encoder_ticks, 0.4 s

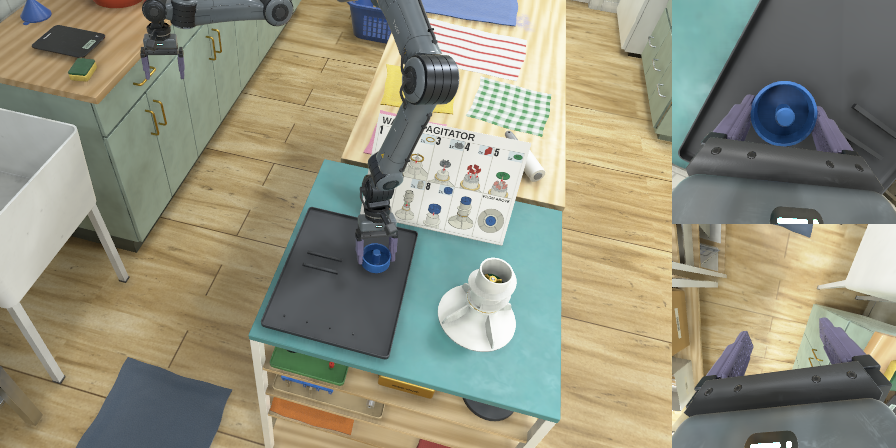R joints 15 -5 -1 88 18 -98 88, 529 -203 193, 8 13 -99, 97 -23 4, 94. L joints 25 79 -105 94 -6 -35 -10, 137 579 33, 8 34 -94, 97 -24 0, 79. Torso joints 689. Base. Camera 638 1391 1238, -28 -60 -75, -93 37 4
2217,1991,2035,3045,2253,929,3046,94,2327,2944,851,3123,1974,1649,1934,79,689,0,0,2048

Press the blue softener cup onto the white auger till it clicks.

2217,1991,2035,3045,2253,929,3046,94,2347,3061,878,3254,1934,1630,1916,69,689,0,0,2048
